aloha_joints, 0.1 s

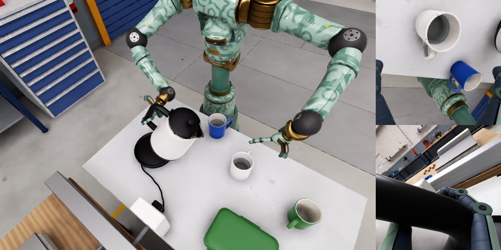R joints 68 23 -120 89 -38 -75 -108, 489 -38 195, 98 17 1, 15 -83 -54, 0, tips 0 4 90, 0 7 94. L joints 94 84 -116 89 -64 57 -76, 340 380 199, 16 -38 -91, 33 -85 41, 83, tips 0 57 92, 0 -56 93. Torso joints 552. Camera 755 430 823, -45 -41 -79, -60 79 -7
[1.636, 1.469, -2.030, 1.553, -1.110, 0.993, -1.333, 1.00, 0.000, 0.057, 0.092, 0.000, -0.056, 0.093, 1.194, 0.408, -2.102, 1.549, -0.668, -1.301, -1.881, 0.00, 0.000, 0.004, 0.090, 0.000, 0.007, 0.094, 0.552]

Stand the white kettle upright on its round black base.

[1.630, 1.450, -2.039, 1.604, -1.207, 0.940, -1.278, 0.99, 0.000, 0.057, 0.092, 0.000, -0.057, 0.093, 1.153, 0.479, -2.064, 1.515, -0.711, -1.247, -1.689, 0.00, 0.000, 0.024, 0.069, 0.000, -0.031, 0.048, 0.552]
